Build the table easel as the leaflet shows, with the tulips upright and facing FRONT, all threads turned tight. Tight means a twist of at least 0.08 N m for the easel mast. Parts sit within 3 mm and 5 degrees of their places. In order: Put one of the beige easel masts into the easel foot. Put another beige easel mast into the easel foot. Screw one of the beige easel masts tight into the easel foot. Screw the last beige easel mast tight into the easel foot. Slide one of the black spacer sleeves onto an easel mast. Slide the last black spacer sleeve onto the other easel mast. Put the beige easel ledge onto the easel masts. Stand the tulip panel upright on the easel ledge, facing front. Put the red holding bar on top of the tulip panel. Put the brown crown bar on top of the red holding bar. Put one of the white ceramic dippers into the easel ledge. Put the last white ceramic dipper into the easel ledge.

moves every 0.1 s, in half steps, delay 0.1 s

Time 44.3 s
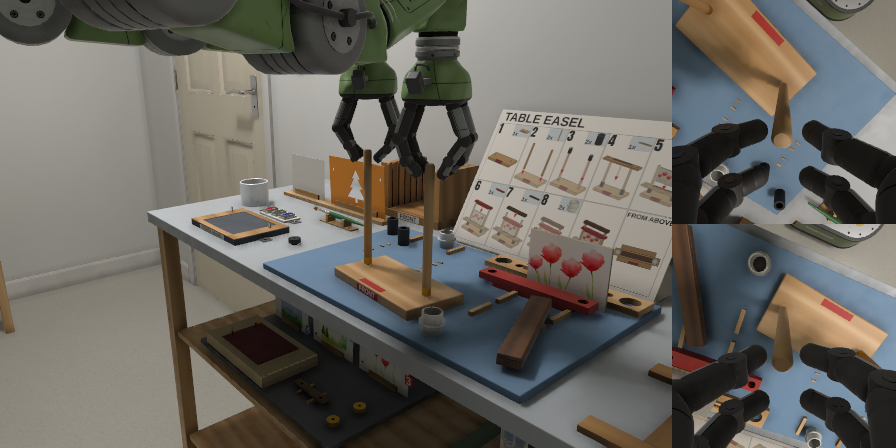C517 R531541451500600500402500518022t519481647i518519647m482519646r482481646e489495388 L509541485500600501400500495023t519520646i518481646m482481646r482519646e441487449

R482496497500388500500 L483498493498386499500
R483498493500388500500e496522501 L484498489500388500500e487492494
R484500491500386500500e495524496 L485498487500388500500e488496492
R485498487500386500500e493514494 L488498484500388500500e492492493
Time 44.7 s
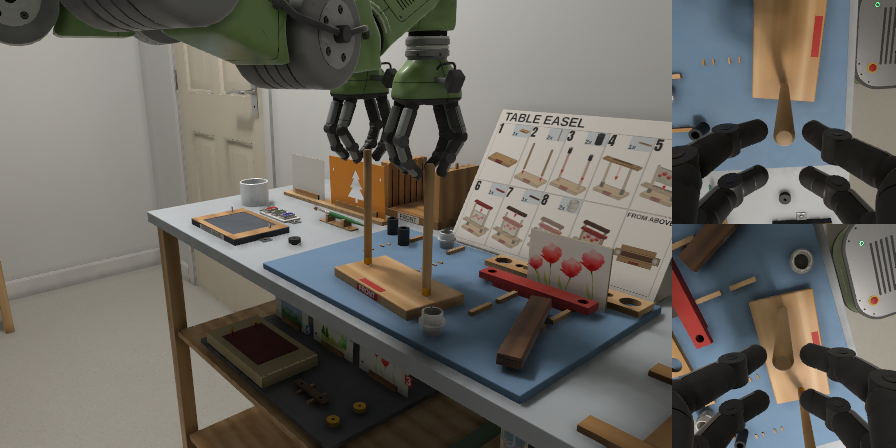C517 R528541450500600500415500448022t519481647i518519647m482519646r482481646e488499387 L506541484500600500429500429023t519520646i518481646m482481646r482519646e438485447

R488496486500388500500e493502489 L493498483500388500500e493498494
R493500483500388500500e495502490 L495500482500386500500e497506495
R494500484500396500500e499500496 L497500482500394500500e499508496
R497500489500434500500 L500498487498434499500e502504499
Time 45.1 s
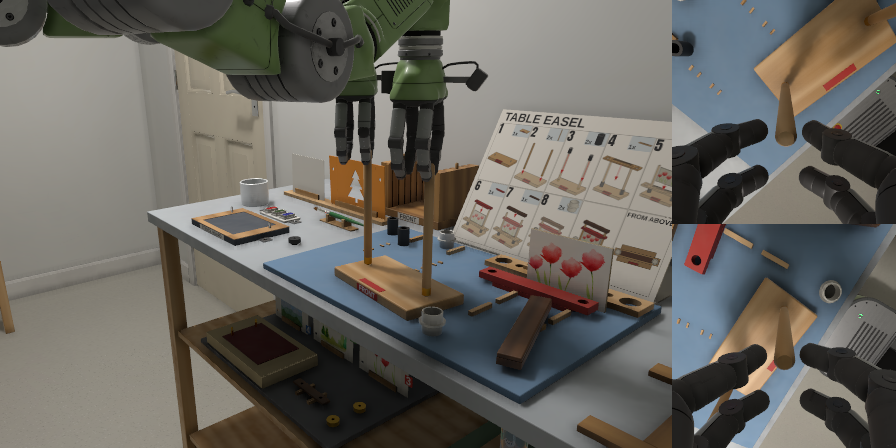C517 R526541447499600500482500402022t519481647i518519647m482519646r482481646e486500385 L505541481500600500505500400023t519520646i518481646m482481646r482519646e436485445

R499498496500476500500 L500500494498476499500
R499498498500496500500 L498498499500496500500
hold
hold
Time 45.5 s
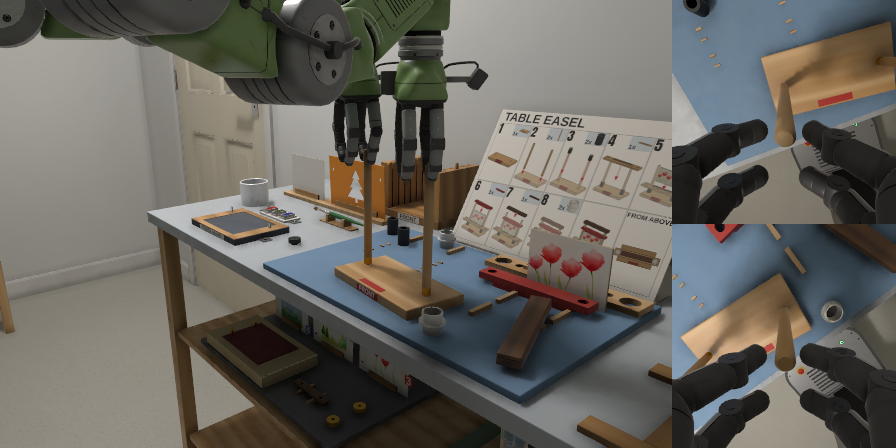C517 R526540446499600500502500400022t519481647i518519647m482519646r482481646e486500384 L505541480500600500525500403023t519520646i518481646m482481646r482519646e436485445

hold
hold
L497498497
hold
hold
